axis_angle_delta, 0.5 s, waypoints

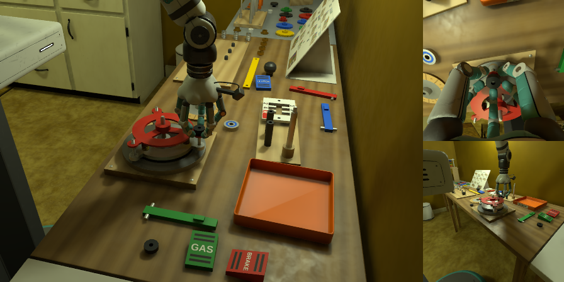R 554 151 104, 0 0 -100, -88 -48 0, 37, tips 0 -27 147, 25 -8 146, 15 21 146, -16 21 147, -25 -8 146. Camera 787 -616 613, -21 80 -56, 96 27 2

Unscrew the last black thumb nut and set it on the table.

position: 0.0 -0.1 0.0; rotation: -0.01 -0.06 1.00 2.7; gripper: 2.5; thumb: 0.0 0.7 0.0; index: -0.5 0.1 0.0; middle: -0.2 -0.5 0.0; ring: 0.3 -0.4 0.0; little: 0.4 0.2 0.0
